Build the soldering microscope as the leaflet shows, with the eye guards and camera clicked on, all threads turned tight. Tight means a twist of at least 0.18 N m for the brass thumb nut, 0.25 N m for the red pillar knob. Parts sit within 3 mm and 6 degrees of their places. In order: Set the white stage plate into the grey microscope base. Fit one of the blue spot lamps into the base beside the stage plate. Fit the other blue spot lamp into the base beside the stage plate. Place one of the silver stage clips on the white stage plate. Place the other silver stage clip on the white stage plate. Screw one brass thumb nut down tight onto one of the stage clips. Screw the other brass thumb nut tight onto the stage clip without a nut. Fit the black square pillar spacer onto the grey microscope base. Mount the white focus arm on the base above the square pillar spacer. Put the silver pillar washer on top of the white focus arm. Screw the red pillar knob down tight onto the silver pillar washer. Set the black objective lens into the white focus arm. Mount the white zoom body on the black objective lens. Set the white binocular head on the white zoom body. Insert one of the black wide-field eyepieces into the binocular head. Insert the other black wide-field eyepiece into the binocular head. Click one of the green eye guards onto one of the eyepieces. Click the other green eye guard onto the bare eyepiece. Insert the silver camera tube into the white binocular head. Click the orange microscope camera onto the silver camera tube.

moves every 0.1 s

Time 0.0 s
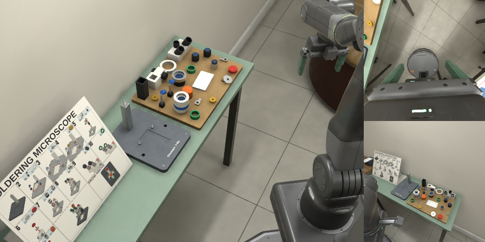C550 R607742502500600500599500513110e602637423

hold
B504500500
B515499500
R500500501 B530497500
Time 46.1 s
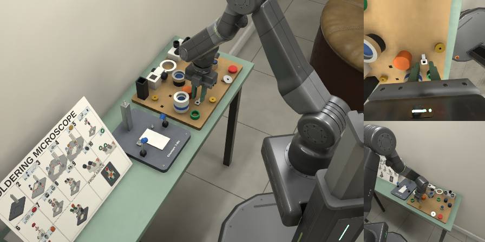C550 R515803529491598485586500450024e545665498

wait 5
R500499499
hold
hold
hold
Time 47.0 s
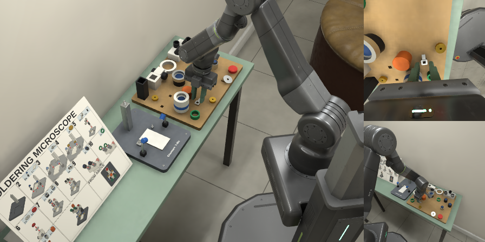C550 R514804529491598485586500450024e544665498

R501504499500499500500
R500508499
R500510499
R501509500
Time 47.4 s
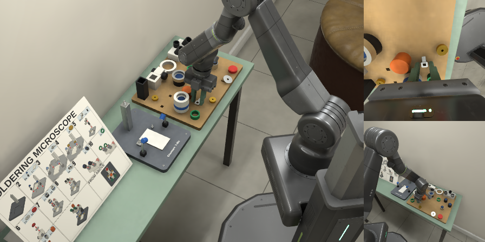C550 R514808528492598485587500450024e542667499

R501505500
hold
R501499499
R501499499500500500487
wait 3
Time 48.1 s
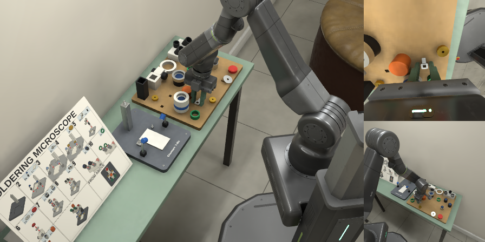C550 R514808529492598485587500450024e542668500

hold
hold
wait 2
R501493499500500500490
R501484499
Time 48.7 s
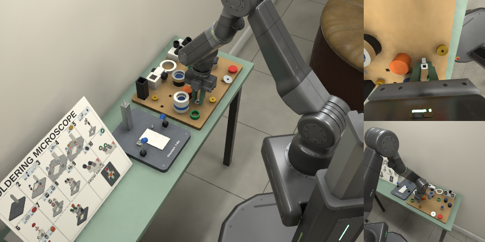C550 R514807528492598485587499450017e542668500

R500470499501499500500
R499460499501497500500
R496455496502489501500
R492458493503480502500
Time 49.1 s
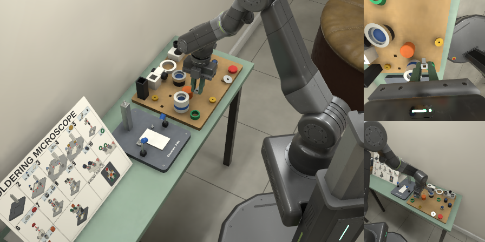C550 R513792528492599486590501457017e550658492

R487473490505471502500
R484490488506465502500
R483498487505463502500
R484499487505462502500
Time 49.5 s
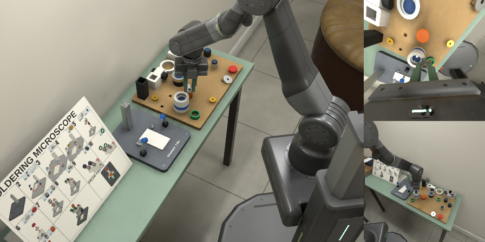C550 R505785522496599491599506514017e550655485

R484499488505462501500
R484499487505462501500
R484499487505462500500
R484498487504462500500
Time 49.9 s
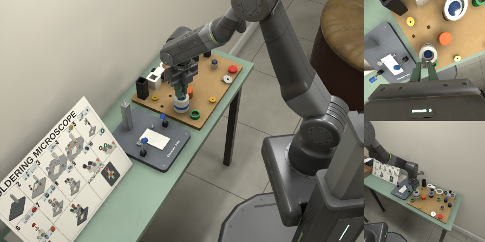C550 R498785517499600497575503566017e546656480

R483498488504462499500
R483499488504462498500
R484499487503462498500
R484498487503462498500
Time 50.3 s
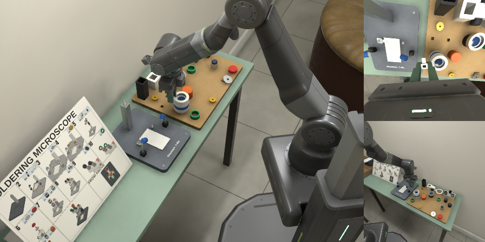C550 R490784511502600502525497597017e542657475

R484498488503462497500
R483499488503462496500
R483499487502462496500
R484498487502463496500
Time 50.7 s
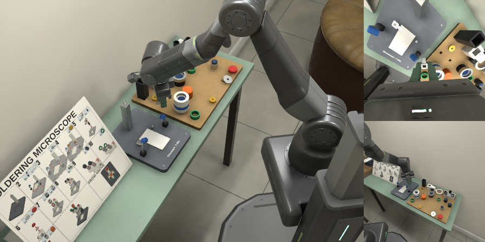C550 R483784506505600508468494594017e537660470

R484498488502463495500
R483500488501462494500
R484508488501463494500
R486518489501467494500
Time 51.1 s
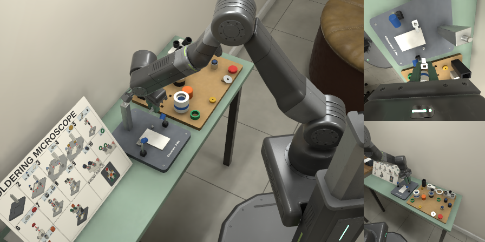C550 R475786501508599514422498562017e532663466

R490531493501478496500
R496538497500489498500
R500531499
R501519499500499500500
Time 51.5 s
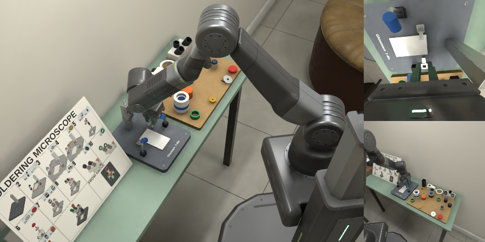C550 R473800499509598515413500549017e523672465

R501508499
hold
R501499500
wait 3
R501503500
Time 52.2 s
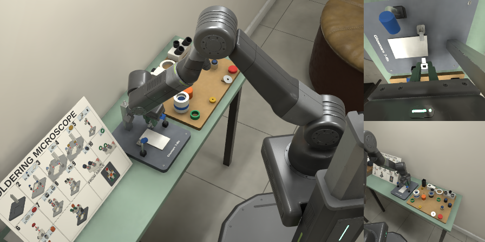C550 R473802499509598515413500549017e522673465

R501506500499499501500
R501508500
R501509500
R500508500
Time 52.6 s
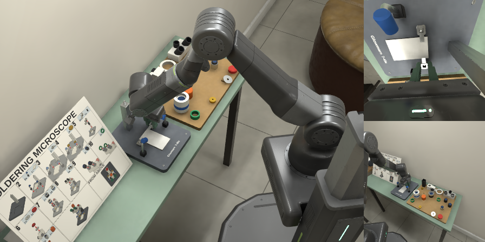C550 R473805499508599515412500548017e521675466

R500505500
R501503500
R501505500
hold
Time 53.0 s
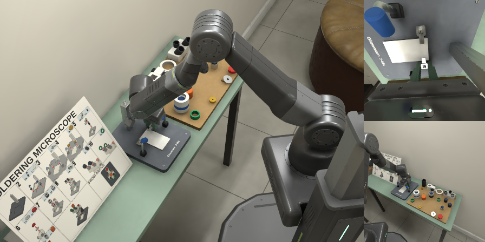C550 R473807499508599515413500548017e519676466

hold
hold
R501500500
R501502500500500500510
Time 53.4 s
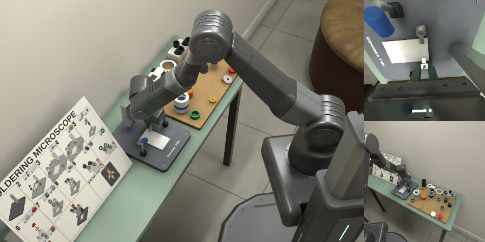C550 R473808499508599515413500548017e519677466

R501502500500500500507
hold
hold
hold
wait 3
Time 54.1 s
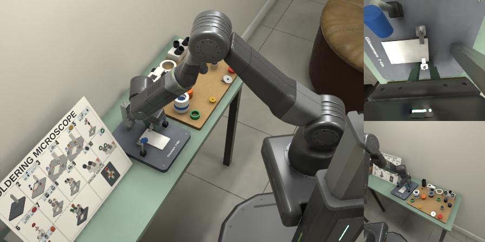C550 R473808499508599515413500548024e519677466

R500492500
R500484500
R501471499
R502459500500501500500
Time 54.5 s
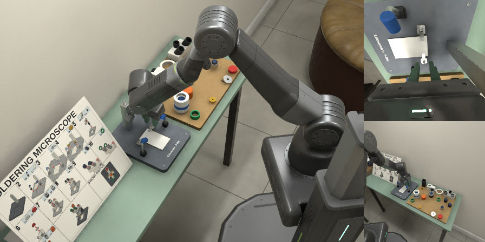C550 R473799499508599514413500549024e522673466

R505451503500503500500
R511452506500505501516
R525465513499512503500
R537482521498519504500
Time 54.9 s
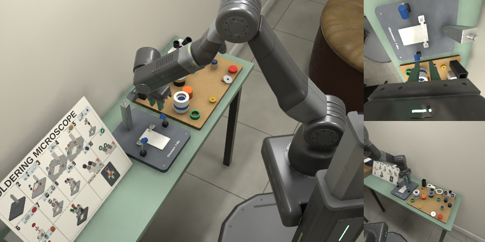C550 R481782503507599512420498560024e535661466

R543498525498523504500
R544509525498524504500
R545513525498524504500
R545513526498523504500
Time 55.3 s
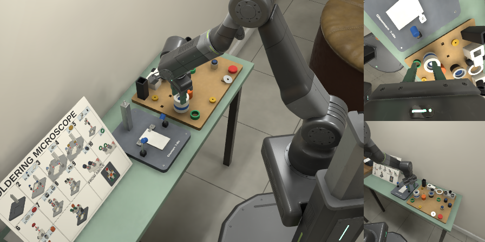C550 R500786515504600507447496585040e544656474

R545513525498523503500
R545513525498524502500
R545513525497524502500
R543515524497523503500
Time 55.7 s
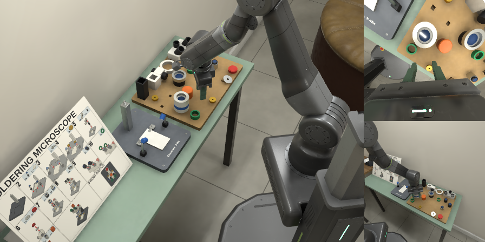C550 R519792526501600502481499598040e550655484

R536521520498519502500
R527527515498514501500
R514524508499507500500
R505517502500502500500
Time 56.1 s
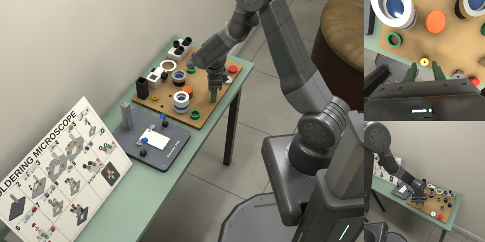C550 R529802532500600499498501600040e549660495

R501508499
hold
hold
R501503500501500500500
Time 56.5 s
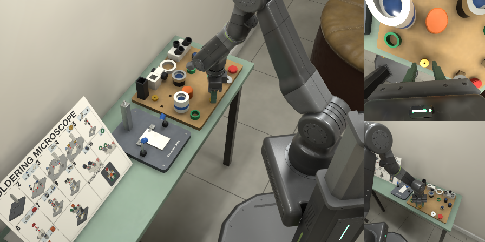C550 R529804532500600499498501600040e548661496

R501508500
R501511499
R501510499
R501505499
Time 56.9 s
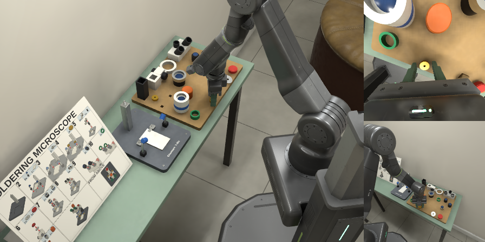C550 R529808531500600500499500600040e545664498

hold
hold
R501499500500501499479
hold
R500500499500500500500
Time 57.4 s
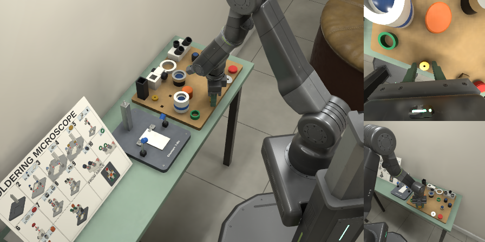C550 R529808532501600500499500600040e545665498

hold
hold
R501499500
hold
R501499500501500500492
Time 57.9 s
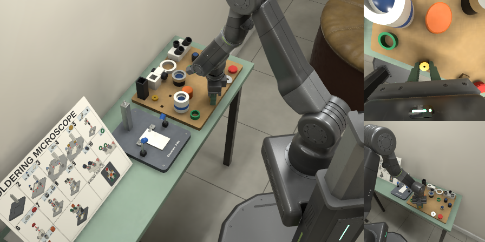C550 R529808532501600500499500600024e545665498

hold
hold
R501492499
R501484499
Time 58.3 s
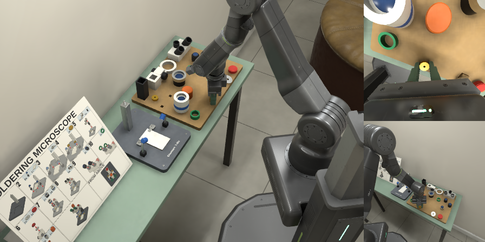C550 R529807532501600501499499600024e545664497

R499470498
R495459496
R486457488
R476462480
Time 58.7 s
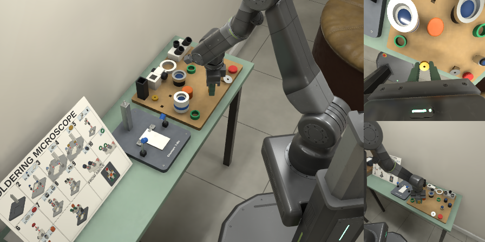C550 R526792529501600501499499600024e553655488

R467474473499501500500
R461487469
R458495468500501501500
R457497467500501501500
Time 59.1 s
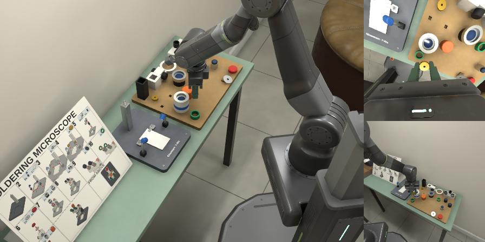C550 R509784516501600501500499600024e551652478

R458498467
R458498467
R458498467500501500500
R458499467
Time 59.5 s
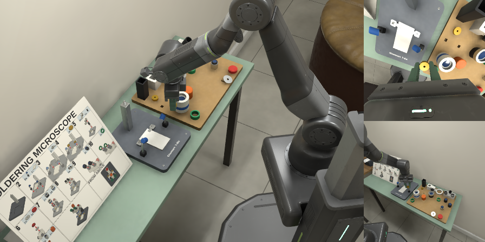C550 R490784502501600501502499600024e542656469

R458499467499501501500
R458500467499501501500
R460508469500501501500
R464518472500501501500
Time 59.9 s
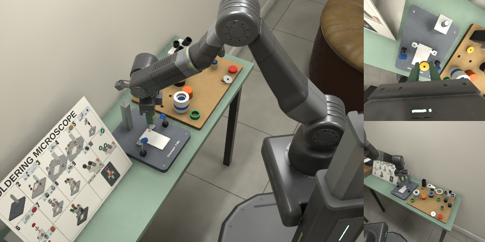C550 R471785487501600501503499600024e533662462

R474530480
R484537488
R493530495
R499519498
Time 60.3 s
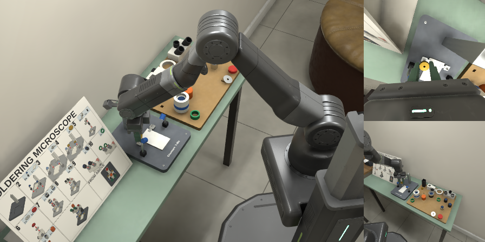C550 R463799481500600501504499600024e522672459

R501508500
hold
hold
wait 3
R502500501
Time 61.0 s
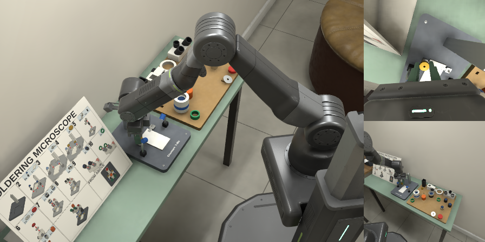C550 R463801481500600500504500600024e521673459

hold
hold
hold
R500501499500501500500
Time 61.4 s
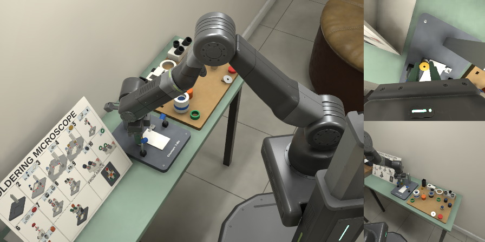C550 R463801481500600500504500600024e521673460

R500503499
R500504499
R501504500
R501504500
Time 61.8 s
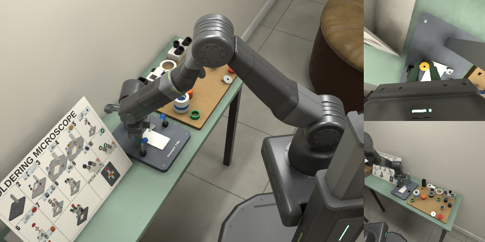C550 R463803481500600501505499600024e520674459

R501503500499500500500
R500502500
R500500500500500500500
hold
